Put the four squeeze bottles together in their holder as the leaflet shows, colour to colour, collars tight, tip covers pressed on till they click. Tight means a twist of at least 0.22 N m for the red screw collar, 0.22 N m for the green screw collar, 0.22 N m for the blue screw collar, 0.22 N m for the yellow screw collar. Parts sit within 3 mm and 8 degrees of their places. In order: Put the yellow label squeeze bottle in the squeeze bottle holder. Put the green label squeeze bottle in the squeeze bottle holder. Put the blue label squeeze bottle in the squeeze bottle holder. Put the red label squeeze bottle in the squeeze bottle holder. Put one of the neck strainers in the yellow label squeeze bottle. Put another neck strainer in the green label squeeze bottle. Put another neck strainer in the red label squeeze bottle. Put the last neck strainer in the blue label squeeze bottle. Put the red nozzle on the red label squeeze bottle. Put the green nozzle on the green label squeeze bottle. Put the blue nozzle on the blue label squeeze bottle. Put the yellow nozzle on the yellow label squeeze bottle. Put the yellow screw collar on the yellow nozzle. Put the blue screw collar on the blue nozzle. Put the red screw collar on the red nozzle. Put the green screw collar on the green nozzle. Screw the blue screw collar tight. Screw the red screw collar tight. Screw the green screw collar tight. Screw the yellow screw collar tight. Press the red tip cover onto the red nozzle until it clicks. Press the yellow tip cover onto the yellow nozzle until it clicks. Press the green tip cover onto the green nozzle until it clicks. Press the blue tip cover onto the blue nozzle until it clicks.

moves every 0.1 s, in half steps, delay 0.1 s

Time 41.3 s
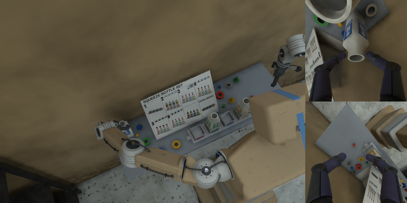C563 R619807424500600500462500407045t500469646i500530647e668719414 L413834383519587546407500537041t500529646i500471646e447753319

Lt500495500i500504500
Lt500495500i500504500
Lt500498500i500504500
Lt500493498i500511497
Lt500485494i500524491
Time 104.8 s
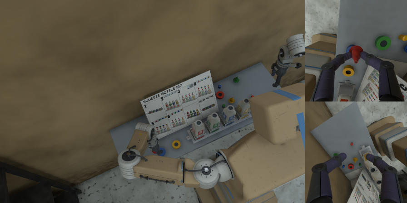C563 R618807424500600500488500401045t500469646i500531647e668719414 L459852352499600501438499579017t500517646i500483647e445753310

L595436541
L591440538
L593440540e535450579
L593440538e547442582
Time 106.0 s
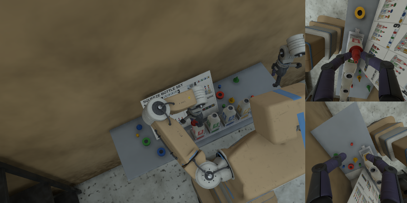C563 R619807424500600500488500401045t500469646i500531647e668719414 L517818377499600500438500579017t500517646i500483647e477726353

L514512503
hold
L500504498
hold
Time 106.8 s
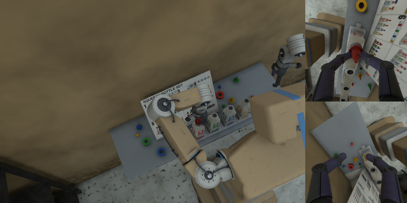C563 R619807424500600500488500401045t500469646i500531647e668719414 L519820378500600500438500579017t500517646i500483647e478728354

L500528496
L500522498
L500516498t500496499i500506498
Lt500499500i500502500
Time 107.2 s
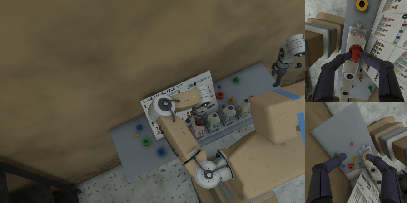C563 R619807424500600500488500401045t500469646i500531647e668719414 L519825378500600500438500579017t500517646i500483647e478731356

Lt500501500i500499500
Lt500503500i500497500
Lt500504500i500496500
hold
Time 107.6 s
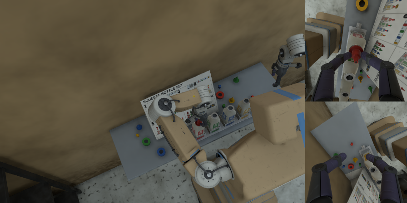C563 R619807424500600500488500401045t500469646i500531647e668719414 L519826378500600500438500579021t500519646i500482647e478732356

hold
hold
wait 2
R491516511502502502500t500505500i500494500 L500486498
R480534526504506504500 L498472496
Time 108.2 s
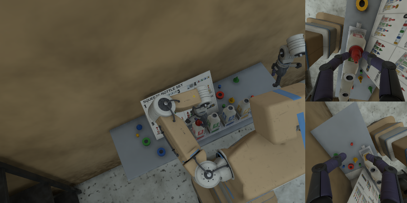C563 R619807424500600500488500401045t500469646i500531647e668719414 L519826378500600500438500579027t500522646i500479647e478732356

R468550539505512507500t500505500i500494500 L492464495
R459562551507518509500i500495499 L485462491
R455570556509522513500t500507498i500489497 L465464483
R455574560511524515500t500501500i500499500 L442470477
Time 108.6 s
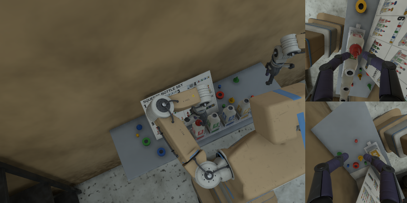C563 R612816432496600502480502402033t500475646i500524647e662725418 L518819378500600500438500579027t500522646i500479647e476727353

R453574560511524517500 L422474471e443476441
R453574560511526517500t500498501 L412476468e440478430
R455574560508526519500 L407476466
R455576560508526519500i500501500 L407476466
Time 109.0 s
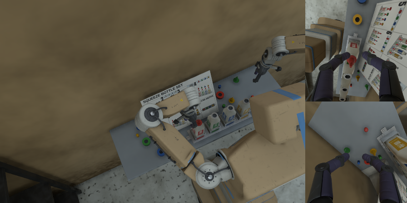C563 R602831445487599509463504407029t500476646i500522647e656736422 L503813373500600501438500579027t500522646i500479647e465722341

R455576560508526519500 L414478468e462480426
R455574558509524517500 L428484474e475478440
R461568551507520515500 L448488479e484486456
R468562541505514512500 L463492485
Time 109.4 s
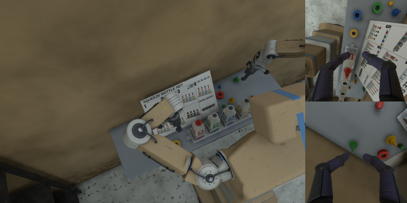C563 R593847458478596516447502415030t500476646i500523647e649750424 L486808366500600501438500579027t500522646i500479647e456720326

R480552526505510510500 L481496492
R489540515503506506500
R495522506502504504500
hold
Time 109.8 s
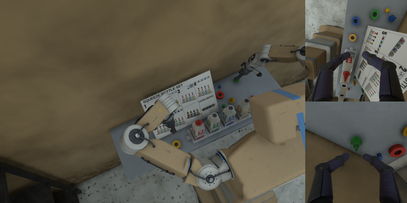C563 R588858464473594520441500419030t500476646i500523647e643760423 L480807365500600500438500579027t500522646i500479647e454719322

hold
hold
R502506496
R502514496
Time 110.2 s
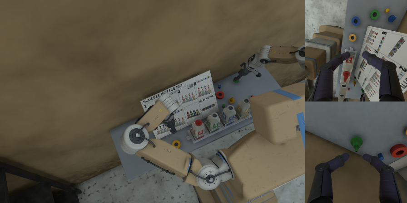C563 R587858464473594520440500420030t500476646i500523647e643761423 L480807365500600500438500579027t500522646i500479647e455719322

R502530496
R500542498
R500544498
R500536498
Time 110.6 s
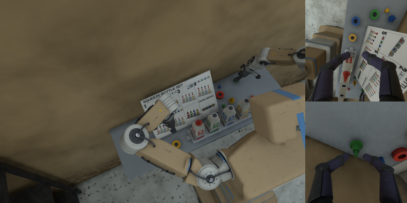C563 R588864464473594520440500420030t500476646i500523647e641764422 L481807365500600500438500579027t500522646i500479647e455719322

R500524498
R502516498
R502508500
hold
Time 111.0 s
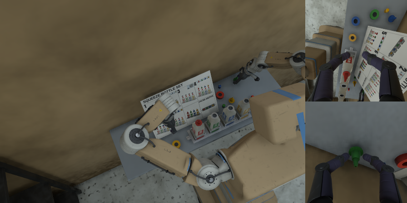C563 R588869464473594520440500420030t500476646i500523647e639769420 L481807365500600500438500579027t500522646i500479647e455719322

hold
hold
Rt500505500i500495500
hold
Rt500505500i500495500
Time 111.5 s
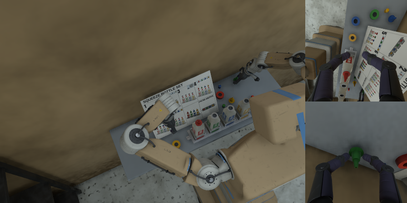C563 R588870464473594520440500420026t500479646i500521647e639769420 L481807365500600500438500579027t500522646i500479647e455719322

Rt500505500i500494500
Rt500505500i500495500
Rt500501499i500498499
Rt500504498i500493497
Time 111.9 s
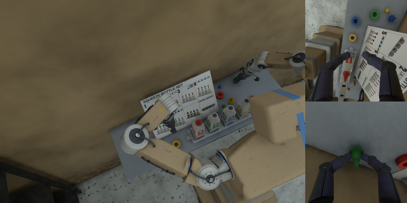C563 R588869464473594520440500420019t500483647i500518648e639769420 L481807365500600500438500579027t500522646i500479647e455719322

Ri500492497
Rt500505499
hold
hold
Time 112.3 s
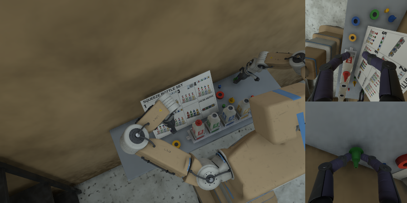C563 R588870464473594520440500420018t500483646i500517647e639769420 L481807365500600500438500579027t500522646i500479647e455719322

R499482494t500505498
R495464488500498500500e511464511
R483450468502494500500
R471446447500490500500
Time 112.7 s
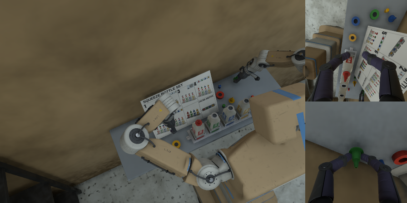C563 R587865463472594521441500419018t500483646i500517647e640766421 L481807365500600500438500579027t500522646i500479647e455719322

R460442430500488500500
R455444422498486500500
R451446417498484500500
R451444417500482500500
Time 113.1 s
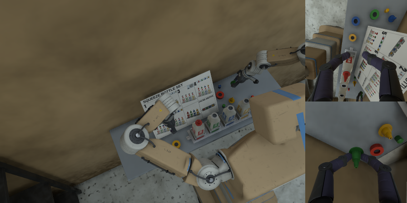C563 R578853448470594518448500414018t500483646i500517647e643757423 L481807365500600500438500579027t500522646i500479647e455719322

R449444415500482500500e468460499
R449446415498482500500e464458499
R449446417498480500500
R453448416498480498500
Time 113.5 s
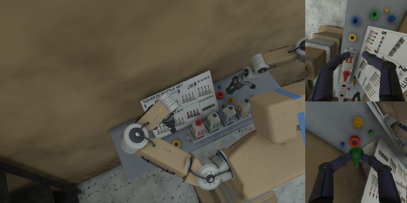C563 R568841431468594514460500408018t500483646i500517647e638748423 L480807365500600500438500579027t500522646i500479647e455718322

R451442417500480500500 L502498498
R451446415500482500500
R451448417498482500500
R451450417498482500500e440460477
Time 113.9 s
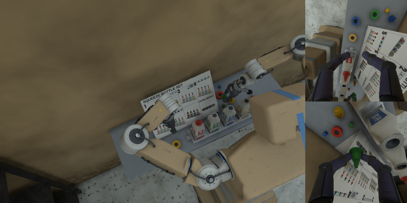C563 R557829413467594510473501404018t500483646i500517647e628741421 L481807365500600500438500579027t500522646i500479647e455719322

R451454415500484500500
R451460415500486500500
R455472422500488500500
R462486434500490500500
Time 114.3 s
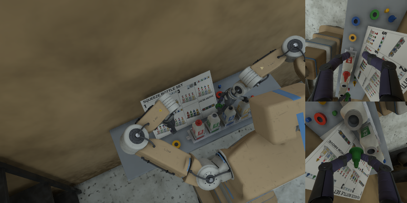C563 R546820396466594506484501401018t500483646i500517647e615734416 L480807365500600500438500579027t500522646i500479647e455719322

R474502454498494500500
R487512471498496500500
R495512488
hold
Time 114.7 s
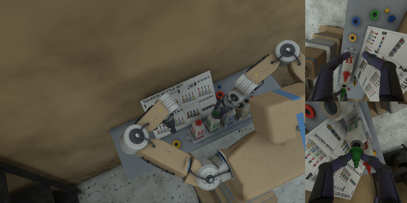C563 R541820387466594504488500401018t500483646i500517647e607734411 L480807365500600500438500579027t500522646i500479647e455719322

hold
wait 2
R504510500
R506518503
R506524503
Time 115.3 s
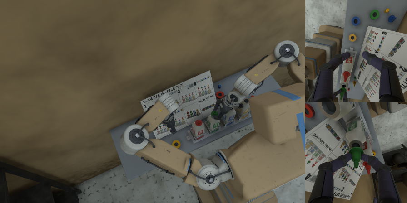C563 R541821387466594504488500401018t500483646i500517647e606735411 L480807365500600500438500579027t500522646i500479647e455719322

R504524500
R504520498
R502516498t500503499i500495498
Rt500501500i500498500
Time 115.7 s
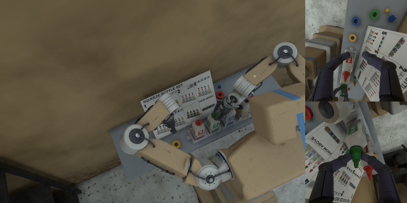C563 R542826388466594504488500401018t500483646i500517647e606738412 L480807365500600500438500579027t500522646i500479647e455719322

Rt500499500i500501500
Rt500497500i500503500
Rt500496500i500504500
hold
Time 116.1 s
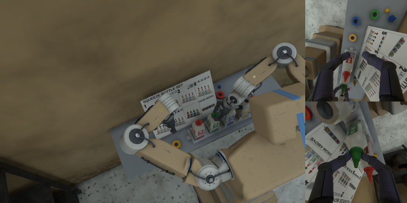C563 R542826388466594504488500401022t500481646i500519647e606739412 L480807365500600500438500579027t500522646i500479647e455719322

Ri500502500
hold
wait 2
R502486498 L485516507502498498500t500502500i500498500
R504470498 L465532515504494498500
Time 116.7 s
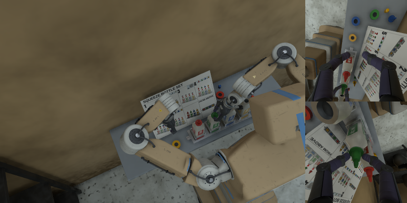C563 R542826388466594504488500401027t500478646i500522647e606739412 L480807365500600500438500579027t500522646i500479647e455719322

R514460503 L442550521508488497500
R529462509498500496500e527462508 L427562528510482495500
R557468519499500494500e547462516 L419568531514478495500
R580476529499500492500 L419568531514476495500e476562478
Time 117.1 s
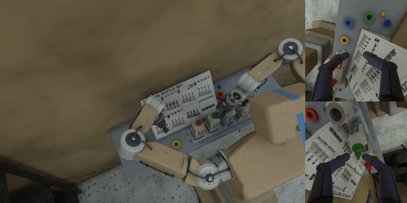C563 R546818389467594504488500401027t500478646i500522647e610733413 L468818370504600505431499572030t500524646i500477647e451726320

R597480541499500488500 L417572531517474493500e480564480
R602484547497500486500 L417572533517474491500
R602488547497500484500 L417572533517474491500
R602488547497500484500 L421572535517474491500
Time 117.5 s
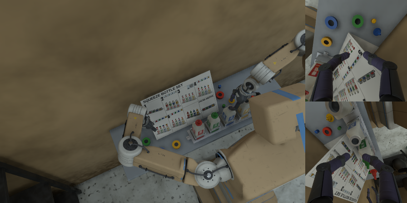C563 R565814398475597503488500401027t500478646i500522647e625727418 L450832377508598516419497558031t500524646i500477647e447739317

R602488549497500484500 L424576541517476489500
R602490549497498484500e580482501 L434574546515478491500
R604490549500498482500 L446574547513480493500
R604488549499500484500 L462568543510484495500
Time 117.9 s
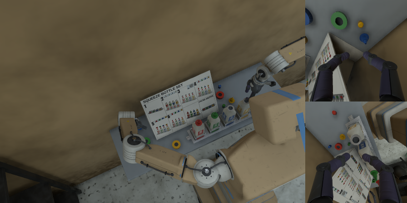C563 R589811409487599502488500401027t500478646i500522647e647723419 L434849388512595527409499543031t500524646i500477647e450754326

R602488549499500484500 L477558530508490495500
R598490547497500486500e566482482 L490540517506494499500
R593490542499500486500e558476479 L497524508504496500500
R581492537499500490500e550482480
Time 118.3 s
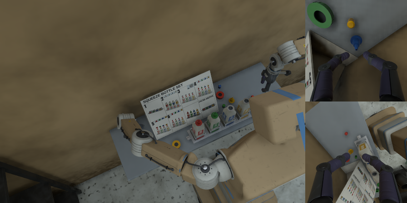C563 R609808419496600500488500401027t500478646i500522647e662721416 L431858392513594532407500538031t500524646i500477647e455764332

R562494530501500492500
R544496520
R523498508500500496500
hold
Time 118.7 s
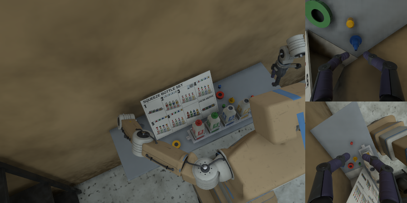C563 R619807424499600500488500401027t500478646i500522647e669720414 L431858392513594532407500537031t500524646i500477647e455764332

hold
hold
L502506498
L500512498
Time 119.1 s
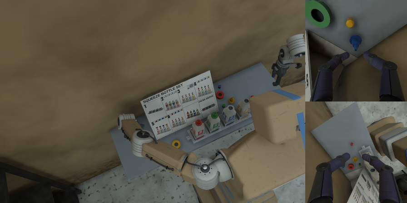C563 R619807424500600500488500401027t500478646i500522647e668720414 L431858392513594532407500537031t500524646i500477647e455764332

L500530498
L502544498
L502544498
L502534498
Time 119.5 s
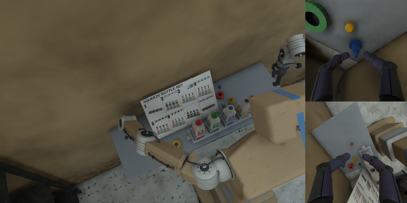C563 R619807424500600500488500401027t500478646i500522647e668720414 L431865392513594532407500538031t500524646i500477647e458769334

L500524498
L500516500
hold
L502504498
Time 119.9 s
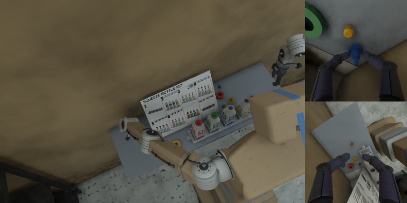C563 R619807424500600500488500401027t500478646i500522647e668720414 L431869392513594532407500538031t500524646i500477647e463775337

hold
hold
Lt500495500i500506500
hold
Lt500495500i500506500
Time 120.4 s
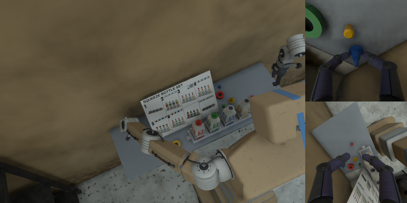C563 R619807424500600500488500401027t500478646i500522647e668720414 L431870392513594532407500537029t500523646i500478647e463776337

Lt500495500i500506500
Lt500499500i500503499
Lt500496498i500507497
Lt500496498i500508496
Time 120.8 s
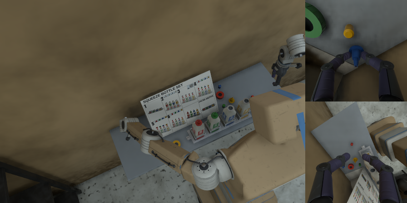C563 R619807424500600500488500401027t500478646i500522647e668720414 L431870392513594532407500537020t500519647i500482648e463775337

Lt500494498i500509497
Lt500496499i500506498
Li500505499
hold
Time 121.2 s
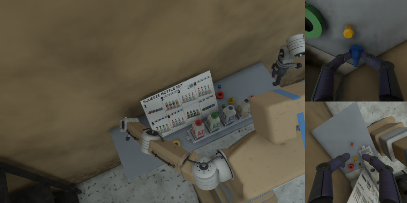C563 R619807424500600500488500401027t500478646i500522647e668720414 L431870392513594532407500537018t500518646i500484646e463776337

L500498498
L503482494i500506498
L505460484
L515440463500502500500
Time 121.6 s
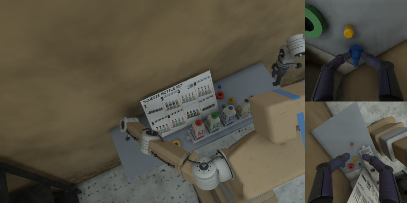C563 R619807424500600500488500401027t500478646i500522647e668720414 L431868392513594532407500537018t500518646i500483647e461774336

R502502498 L529428442
L544422434500506498500
L556422435
L571428446498506498500t500496499i500507498
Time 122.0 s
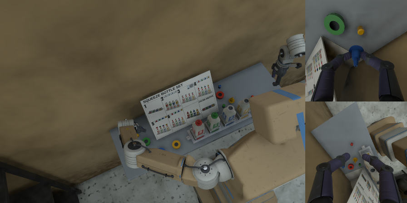C563 R619807424500600500488500401027t500478646i500522647e668720414 L436854382512594532408499539018t500518646i500483647e447758317

L586432461498506498500t500495499i500508498
L598444485498508498500
L604450501498508498500
L607458514498506498500t500495498
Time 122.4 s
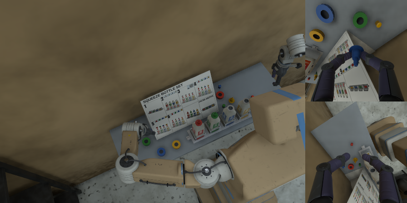C563 R619807424500600500488500401027t500478646i500522647e668720414 L452840375513594532409498542018t500518646i500484647e444750304

L611462522498506498500
L608468528498508498500
L610470532498508498500t500496499i500506498
L608472532500506498500
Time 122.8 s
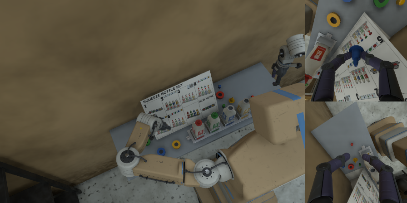C563 R619807424500600500488500401027t500478646i500522647e668720414 L477831380515594530412499547017t500518646i500484647e446747314

L609472534500506498500
L607472534500506498500e540476588
L607472536500508498500
L607474536500508500500
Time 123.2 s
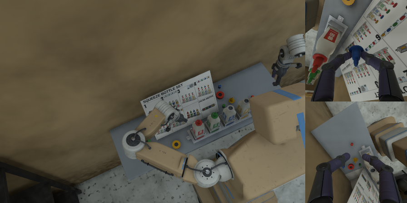C563 R619807424500600500488500401027t500478646i500522647e668720414 L497825386517594530414500550018t500518646i500484647e451744328

L607474536500506500500
L609476534500506498500
L608478530500506498500
L610480524500506500500
